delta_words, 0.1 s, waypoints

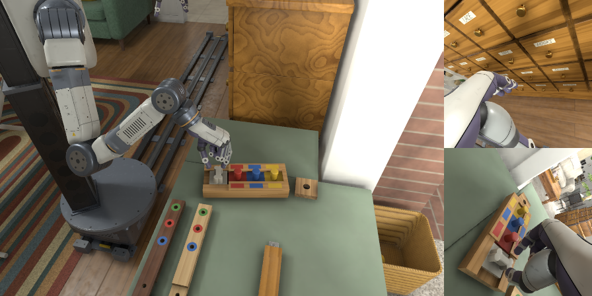R -26 608 584, 1 95 -30, 100 -2 -2, 14, tips 15 27 124, 15 67 125, 7 45 64, -10 42 57, -22 41 52. L -202 438 1236, 0 100 0, -92 0 -39, 96, tips 15 12 123, 21 -106 124, 4 -106 125, -13 -107 122, -28 -104 102. Camera 693, -1 68 73, 100 2 0

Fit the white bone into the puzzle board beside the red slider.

R left 60 up 57 near 7 tipaway 0 open 6t500495500i499504500m499499508r500499507l501499506 L left 1 up 1
